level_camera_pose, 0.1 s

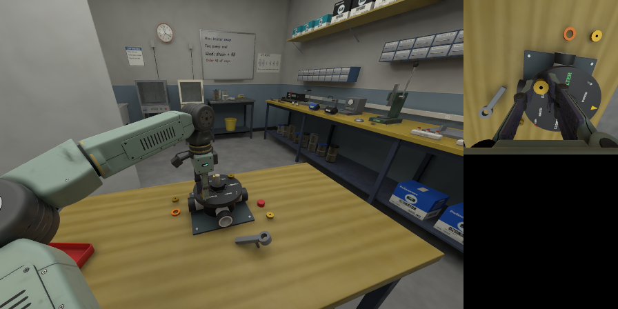R -91 338 434, 0 100 0, -39 0 92, 24. Base. Camera 468, 0 43 90, 100 0 0
R477585358500600500461500592024 B500500500

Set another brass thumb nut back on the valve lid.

R477585358500600500461500592019
